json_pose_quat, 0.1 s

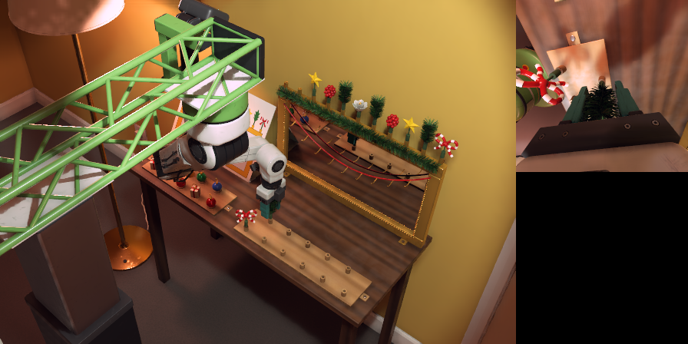R 680 128 75, 0 0 -100, 100 0 0, 47. Base. Camera -389 -743 1545, 55 48 -69, 65 -76 0
{"arm": {"position": [0.680, 0.128, 0.075], "rotation": [0.001, -0.709, -0.706, 0.001], "gripper": 0.047}, "base": [0.000, 0.000, 0.000]}

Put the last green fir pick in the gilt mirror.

{"arm": {"position": [0.680, 0.128, 0.076], "gripper": 0.029}}
